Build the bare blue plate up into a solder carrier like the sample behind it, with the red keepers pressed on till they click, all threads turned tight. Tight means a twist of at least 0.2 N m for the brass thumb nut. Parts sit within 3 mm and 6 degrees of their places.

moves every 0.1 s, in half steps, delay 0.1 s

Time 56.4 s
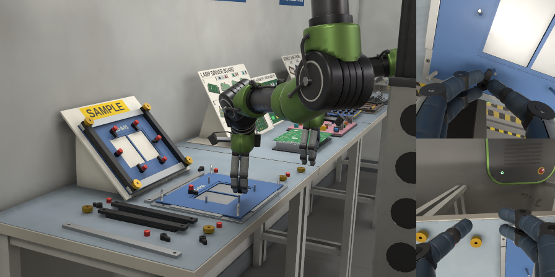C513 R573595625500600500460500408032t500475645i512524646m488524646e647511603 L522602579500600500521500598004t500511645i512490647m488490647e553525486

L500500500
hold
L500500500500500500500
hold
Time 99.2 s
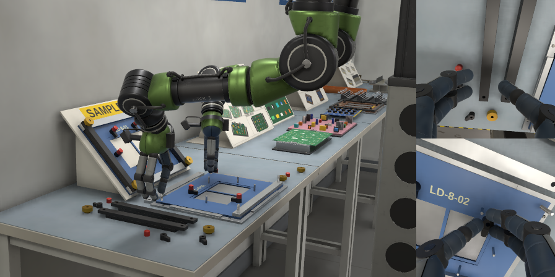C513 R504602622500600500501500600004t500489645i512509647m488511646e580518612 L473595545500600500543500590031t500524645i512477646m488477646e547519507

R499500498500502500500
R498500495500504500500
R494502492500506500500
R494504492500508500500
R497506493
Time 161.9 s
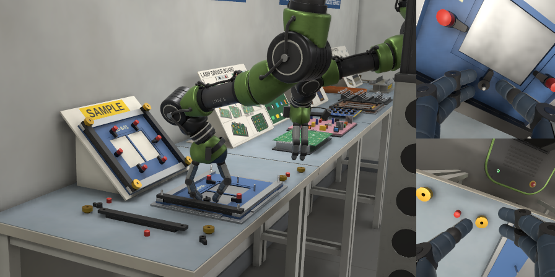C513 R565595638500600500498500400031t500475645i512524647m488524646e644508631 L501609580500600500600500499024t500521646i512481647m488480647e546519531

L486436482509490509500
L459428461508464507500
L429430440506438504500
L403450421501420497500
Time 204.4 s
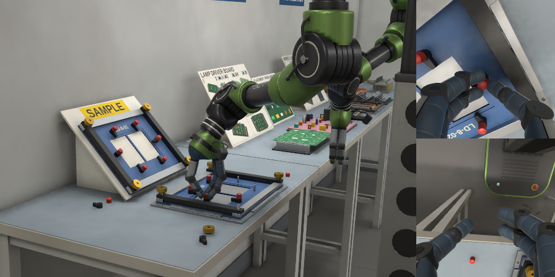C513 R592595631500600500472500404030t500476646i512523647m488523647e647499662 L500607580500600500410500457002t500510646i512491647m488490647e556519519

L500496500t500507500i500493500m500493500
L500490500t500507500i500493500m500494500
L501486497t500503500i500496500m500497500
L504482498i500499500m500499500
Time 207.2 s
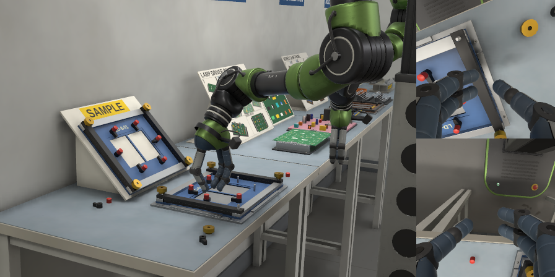C513 R592595631500600500472500404030t500476646i512523647m488523647e647499662 L503597559501600501424501435017t500518645i512483647m488483647e567516506

L495528391498462501500
L495530415498468501500
L496526438498474501500
L496518462498482501500
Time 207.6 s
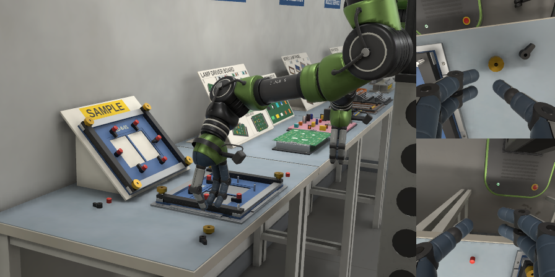C513 R592595631500600500472500404030t500476646i512523647m488523647e647499662 L502601542501600501439501421017t500518645i512484647m488483647e577514507

hold
hold
hold
hold
hold
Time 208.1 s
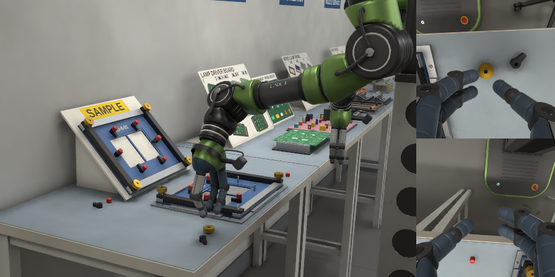C513 R592595631500600500472500404030t500476646i512523647m488523647e647499662 L502603538500600500444501417017t500518645i512484647m488483647e578514509

L502506499t500508500i500492500m500492500
L501514497
L503524497
L503530497
L501534497
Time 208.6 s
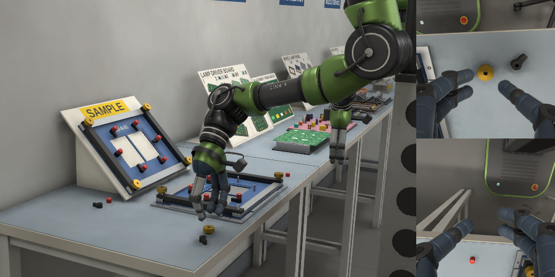C513 R592595631500600500472500404030t500476646i512523647m488523647e647499662 L502604538500600500444500417031t500525645i512477647m488477647e578514509

L501532497
L499530498
L500524500
L500520500
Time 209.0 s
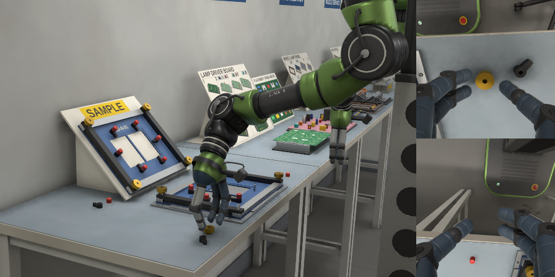C513 R592595631500600500472500404030t500476646i512523647m488523647e647499662 L502610538500600500444500417033t500526645i512476647m488476647e576515510

L500514500
hold
hold
hold
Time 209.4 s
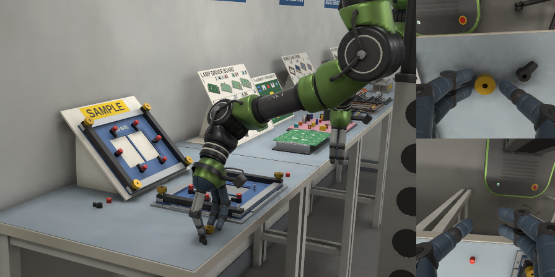C513 R592595631500600500472500404030t500476646i512523647m488523647e647499662 L502612538500600500444500417033t500526645i512476647m488476647e575515511

hold
Lt500495500i500506500m500505500
hold
Lt500495500i500506500m500505500
Lt500495500i500506500m500505500
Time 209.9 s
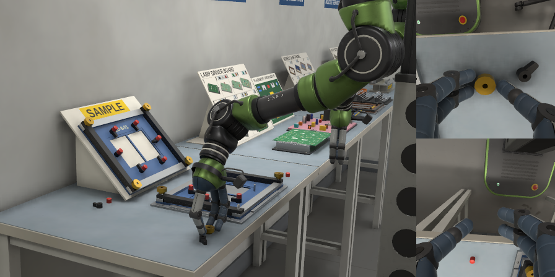C513 R592595631500600500472500404030t500476646i512523647m488523647e647499662 L502613538500600500444500417025t500522645i512480647m488479647e575515511

Lt500495500i500506500m500505500
Lt500499500i500503500m500505500
Lt500501500i500501499m500505500
Lm500505500
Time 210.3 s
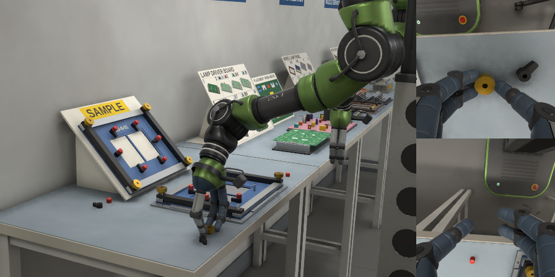C513 R592595631500600500472500404030t500476646i512523647m488523647e647499662 L502612538500600500444500417019t500520646i512483648m488484647e575515511

Lt500496499i500504499m500501500
Lt500491497i500506498m500502498
L499494498t500493498i500505499m500500499
L500480500m500502499
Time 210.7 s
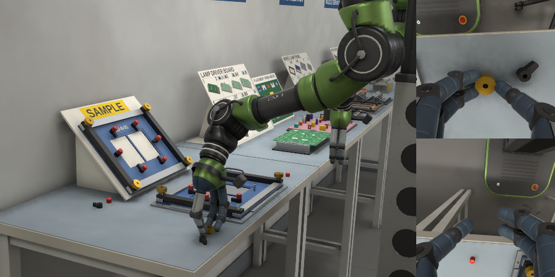C513 R592595631500600500472500404030t500476646i512523647m488523647e647499662 L502612538500600500444500417017t500519645i512484647m488485647e575515511

L506458508500504500500i500506499m500503499
L519434522500514500500i500506498m500504499
L531426541500524500500
L543434557500534500500
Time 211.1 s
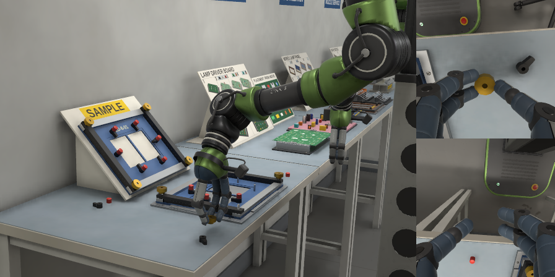C513 R592595631500600500472500404030t500476646i512523647m488523647e647499662 L504605540500600500440500420017t500518645i512483647m488485647e577514509

L550454568500540500500t500494498i500507498
L554472572500542500500t500493498m500504499
L554488572499542498500m500505498
L551500569501542497500
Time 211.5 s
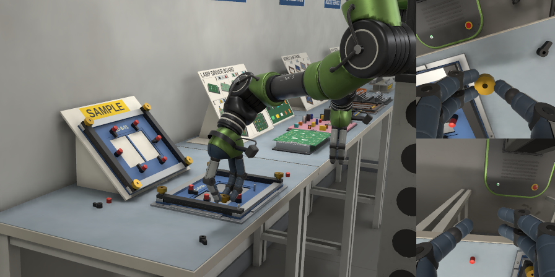C513 R592595631500600500472500404030t500476646i512523647m488523647e647499662 L511598551499600500425499434017t500518645i512483647m488485647e574512499

L545510561501540497500
L537516549502536499500
L526516534502526499500
L515510519502516499500
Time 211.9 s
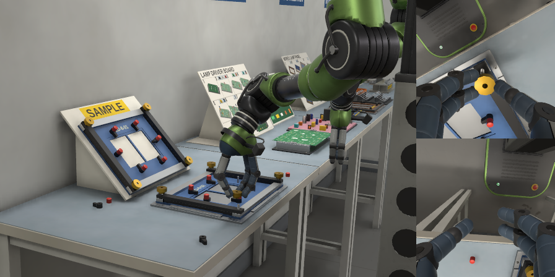C513 R592595631500600500472500404030t500476646i512523647m488523647e647499662 L518599560500600500412499452016t500518645i512483647m488486646e565513495

hold
hold
hold
hold
L498500496
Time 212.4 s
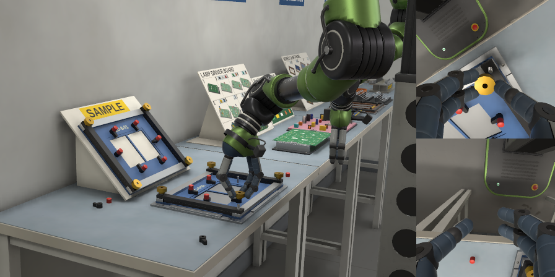C513 R592595631500600500472500404030t500476646i512523647m488523647e647499662 L520600562500600500410500457016t500518645i512483647m488486646e564513495

L499500492
L499502487
L499504487
L499506487
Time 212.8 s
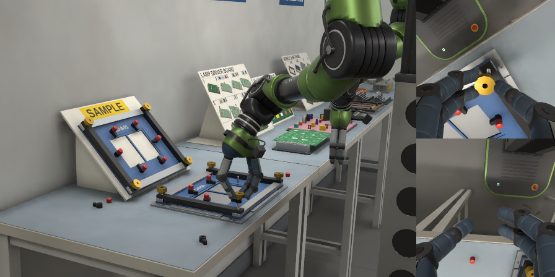C513 R592595631500600500472500404030t500476646i512523647m488523647e647499662 L520600561500600500410500457016t500518645i512483647m488486646e564513494

L498506490
L499508494
L498510496
L499512498
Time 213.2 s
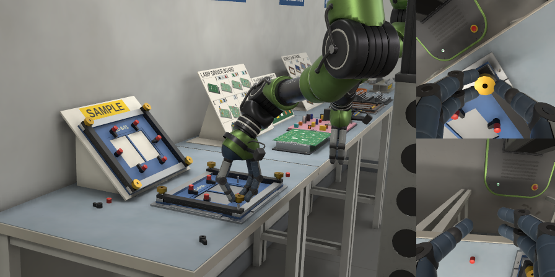C513 R592595631500600500472500404030t500476646i512523647m488523647e647499662 L519602560500600500410500457016t500518645i512483647m488486646e565512494

L500512500
L500514500
L500514500
L500512500
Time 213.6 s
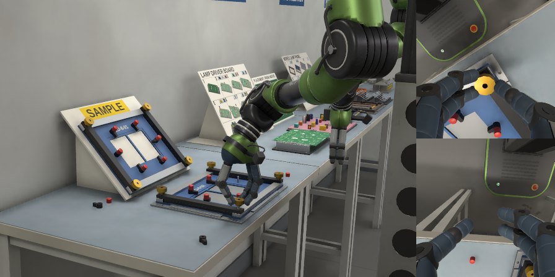C513 R592595631500600500472500404030t500476646i512523647m488523647e647499662 L519604560500600500410500457016t500518645i512484647m488486646e565513494

L499508498
hold
hold
L502502499
hold
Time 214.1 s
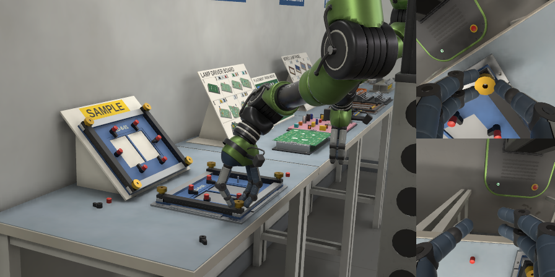C513 R592595631500600500472500404030t500476646i512523647m488523647e647499662 L519605560500600500410500457016t500518646i512484647m488486646e565513495

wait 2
Lt500497499i500504499m500502500
Lt500501500i500501500m500501500
Lt500501500i500498500m500498500
Lt500502500i500497500m500497500
Lt500503500i500496500m500495500
Lt500505500i500493500m500493500
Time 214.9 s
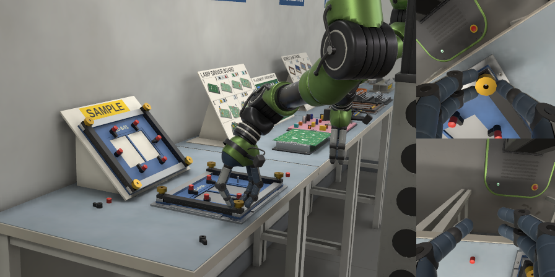C513 R592595631500600500472500404030t500476646i512523647m488523647e647499662 L520605560500600500410500457021t500521646i512482647m488484646e565513495

Lt500504500i500495500
Lt500501499i500497499
Lm500498500
Lt500499500
L499492498
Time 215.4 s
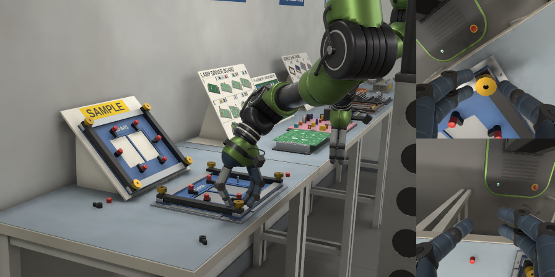C513 R592595631500600500472500404030t500476646i512523647m488523647e647499662 L520605560500600500410500457030t500524645i512477647m488478646e565513495

L499482498
L496458495500498500500
L493428490
L481412473500492500500
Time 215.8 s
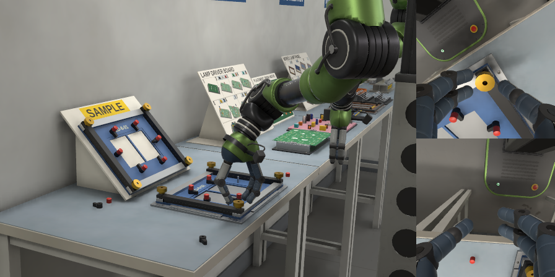C513 R592595631500600500472500404030t500476646i512523647m488523647e647499662 L519601559500600500410500456030t500524646i512477646m488477646e565512494

L469414450500486500500
L459434433500482500500
L455460424498480501500
L452486423498482501500
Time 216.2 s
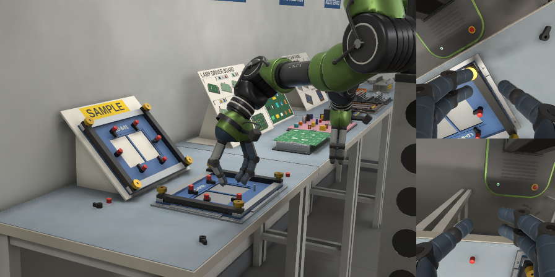C513 R592595631500600500472500404030t500476646i512523647m488523647e647499662 L514588552501600501414501450030t500524646i512477646m488477646e573510491

L455504424498482501500
L454520426498482501500
L454534426499482503500
L455546428499480503500
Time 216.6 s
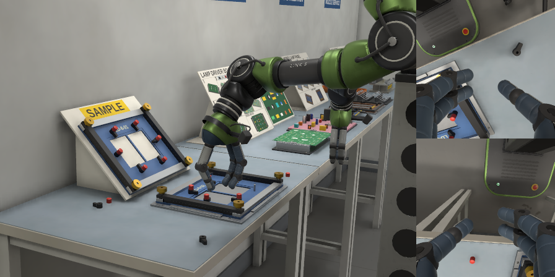C513 R592595631500600500472500404030t500476646i512523647m488523647e647499662 L507589539501600500419501441030t500524646i512477646m488477646e586508499

L459556433501480502500
L465560441500482500500
L473560453498484501500
L479548468498488501500
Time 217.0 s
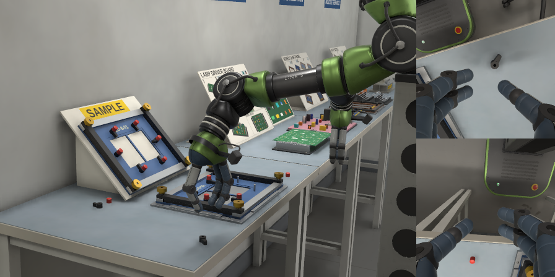C513 R592595631500600500472500404030t500476646i512523647m488523647e647499662 L501598529501600501426501433030t500524646i512477646m488477646e589510512

L489530481
hold
hold
hold
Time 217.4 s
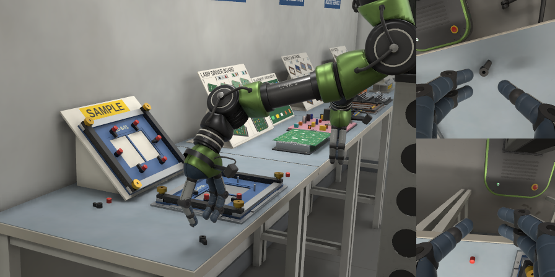C513 R592595631500600500472500404030t500476646i512523647m488523647e647499662 L499603526500600500429500430030t500524646i512477646m488477646e587512516

L500500500
L500502500t500496500i500504500m500504500
L500510500500498500500t500495500
L498520501i500504500m500504500
L498530501500498500500t500497499m500501500
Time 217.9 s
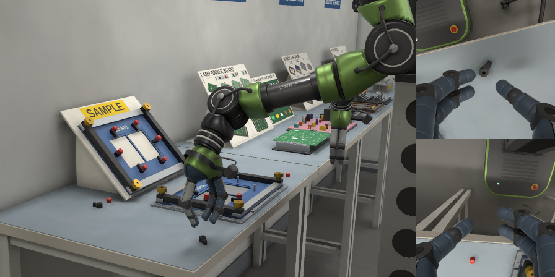C513 R592595631500600500472500404030t500476646i512523647m488523647e647499662 L499603526500600500429500429023t500520646i512480646m488480646e586512516

L498538501500498500500t500494498i500504499m500504499
L499538498t500500501i500501500m500501500
L499534498t500501501
L502528499
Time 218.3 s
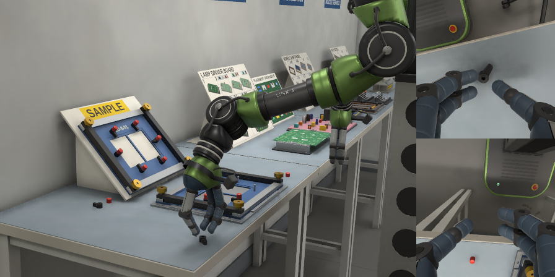C513 R592595631500600500472500404030t500476646i512523647m488523647e647499662 L498609526500600500430500429018t500517645i512482646m488483646e584513517

L500520500t500501500
L500512500
hold
hold
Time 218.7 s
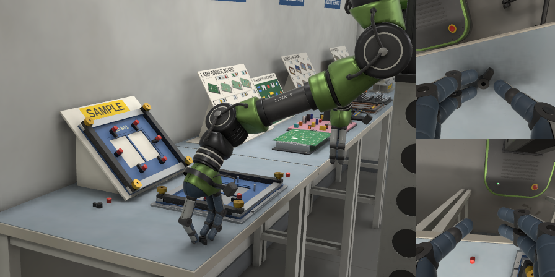C513 R592595631500600500472500404030t500476646i512523647m488523647e647499662 L498612526500600500430500429019t500519646i512482646m488482646e582514517

hold
Lt500495500i500503500m500503500
Li500504500m500504500
Lt500495500i500504500
Lt500495500i500504500m500504500
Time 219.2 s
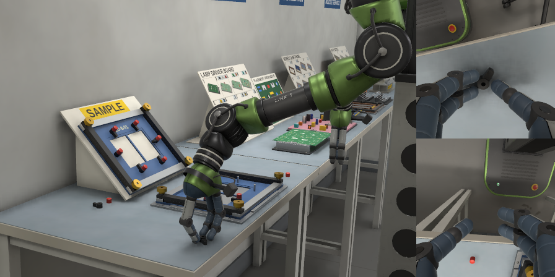C513 R592595631500600500472500404030t500476646i512523647m488523647e647499662 L498613526500600500430500429013t500515646i512485646m488485646e582514517

Lt500495500i500504500m500504500
Lt500495500i500504500m500504500
Lt500499500i500500501m500504500
Lm500505500
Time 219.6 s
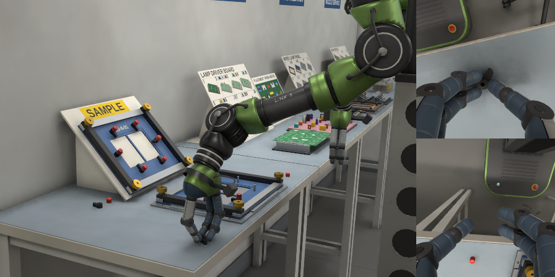C513 R592595631500600500472500404030t500476646i512523647m488523647e647499662 L498613526500600500430500429006t500511646i512487647m488489646e582514517

Lt500496498i500503499m500501499
Lt500493497i500505498m500501499
Lt500495498i500504498
L499488498m500503499
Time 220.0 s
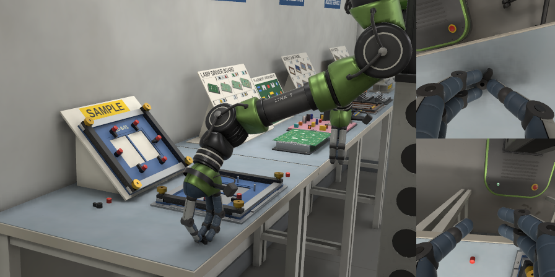C513 R592595631500600500472500404030t500476646i512523647m488523647e647499662 L498613526500600500430500429004t500510645i512487647m488489646e582514517

L501472502
L505446515500502500500
L509426535500506500500
L515424559500512500500
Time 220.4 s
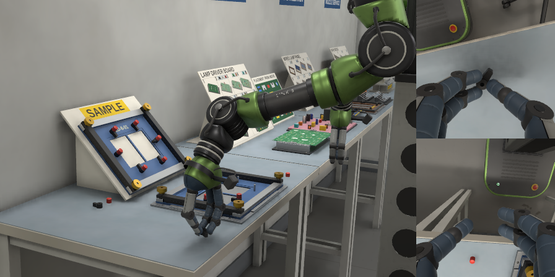C513 R592595631500600500472500404030t500476646i512523647m488523647e647499662 L499607527500600500430500429004t500510645i512487647m488489646e584513516

L518432575500518500500
L519446588502520499500t500496499i500504499
L522458593502522499500m500504499
L523468601502522499500
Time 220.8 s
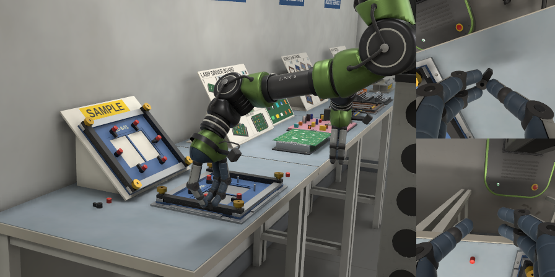C513 R592595631500600500472500404030t500476646i512523647m488523647e647499662 L502596539500600499423499436004t500510645i512487647m488489646e583512507

L527474609502524499500
L527478619502524499500
L529482629502526499500
L533488638501528497500
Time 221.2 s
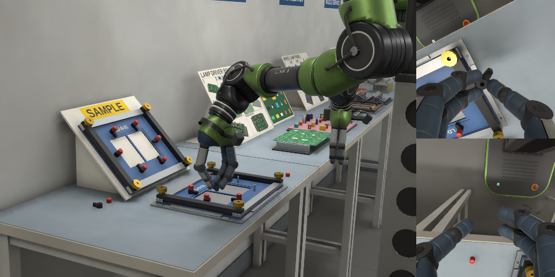C513 R592595631500600500472500404030t500476646i512523647m488523647e647499662 L506592557499600500415499447004t500510646i512487647m488490646e573513501

L535494647501530497500
L537500652501530497500
L536504655502530499500
L536510655502532499500
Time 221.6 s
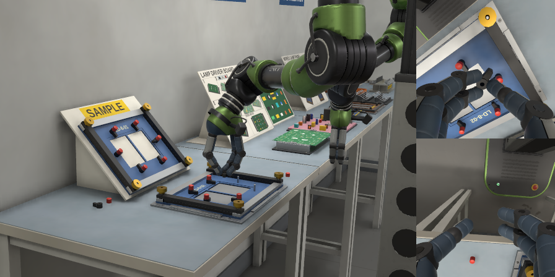C513 R592595631500600500472500404030t500476646i512523647m488523647e647499662 L511591581500600500408499461004t500510646i512487647m488490646e560517507

L535516653502532499500
L536524650501534497500
L537530646501536497500
L534536634502536499500
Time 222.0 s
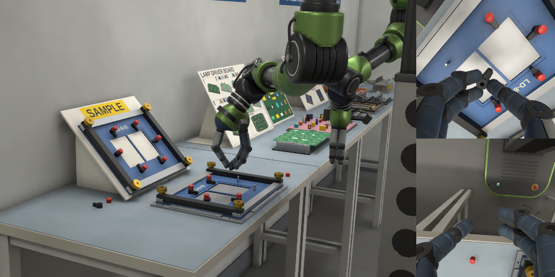C513 R592595631500600500472500404030t500476646i512523647m488523647e647499662 L517594606500600500402500479004t500510646i512487647m488490646e552519525

L529538619502534499500
L524536592502528499500
L518530569502522499500
L511520539502514499500
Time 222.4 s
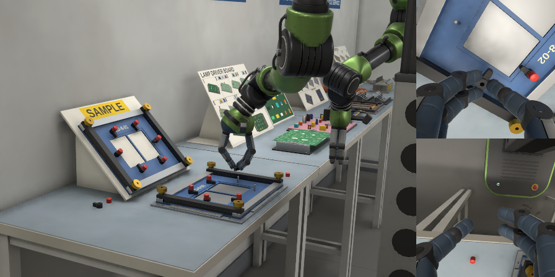C513 R592595632500600500472500404030t500476646i512523647m488523647e647499662 L521600624500600499400500497004t500510646i512487647m488490646e550518542

hold
hold
hold
hold
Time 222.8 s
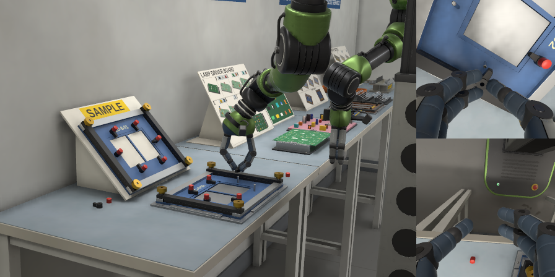C513 R592595631500600500472500404030t500476646i512523647m488523647e647499662 L522602628500600500400500501004t500510646i512487647m488490646e549517547

hold
L499500494500498500500
L500500489
L498500486500496500500
L497500484500496500500
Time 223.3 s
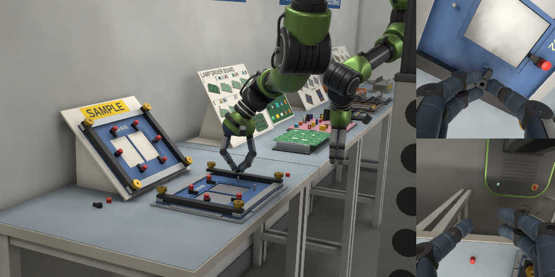C513 R592595632500600500472500404030t500476646i512523647m488523647e647499662 L522603627500600500400500501004t500510646i512487647m488490646e549517547

L497502484500494500500
L498504486
L499506487
L500508491500498500500
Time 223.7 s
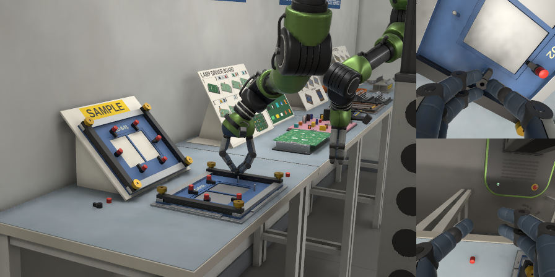C513 R592595631500600500472500404030t500476646i512523647m488523647e647499662 L522603625500600500400500498004t500510646i512487647m488490646e549517545

L499512494
L500514496
L498514496
L499514498
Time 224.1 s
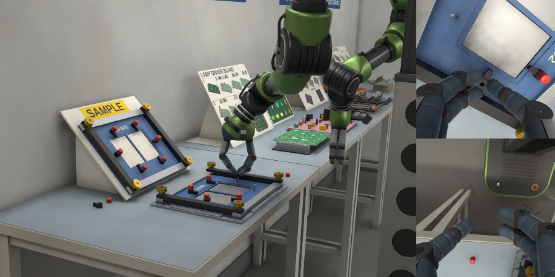C513 R592595632500600500472500404030t500476646i512523647m488523647e647499662 L522605625500600500400500497004t500510646i512487647m488490646e549517545

L499514498
L501514497
L501514497
L501514497
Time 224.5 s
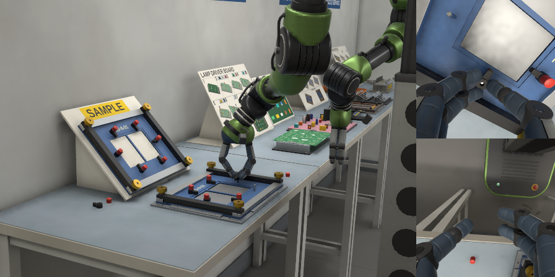C513 R592595632500600500472500404030t500476646i512523647m488523647e647499662 L522607624500600500400500497004t500510646i512487647m488490646e549517547

L499514498
L499512498
hold
hold
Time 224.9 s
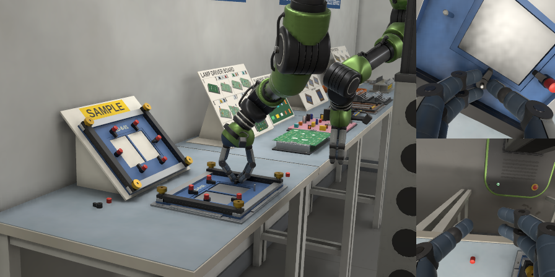C513 R592595632500600500472500404030t500476646i512523647m488523647e647499662 L522610624500600500400500497004t500510646i512487647m488491646e549517548

hold
Lm500501499
Lt500498499i500502499
Lt500501500i500499500m500499500
Lt500502500i500498500m500498500
Lt500504500i500497500m500497500
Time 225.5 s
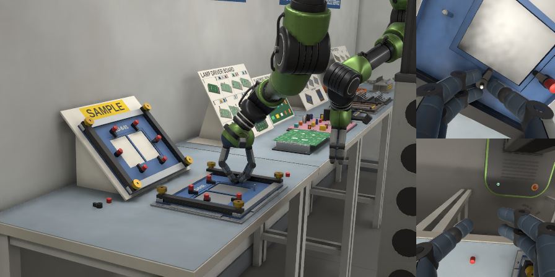C513 R592595631500600500472500404030t500476646i512523647m488523647e647499662 L521610624500600500400500497005t500510646i512486647m488490646e549517548

Lt500505500i500496500m500496500
Lt500508500i500494500m500493500
Lt500508500m500495501
Lt500507500i500497500
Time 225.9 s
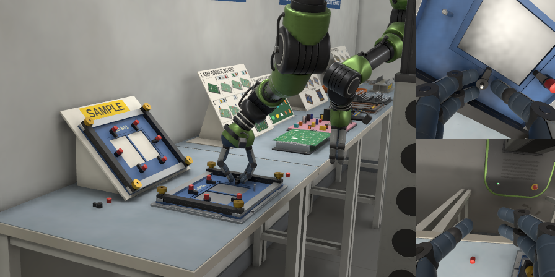C513 R592595632500600500472500404030t500476646i512523647m488523647e647499662 L522610625500600500400500497016t500516645i512482647m488485646e549517548

Lm500499500
Lt500501500i500502500
L501490497t500498499i500502499m500502499
L501476497t500495499i500504499m500504499
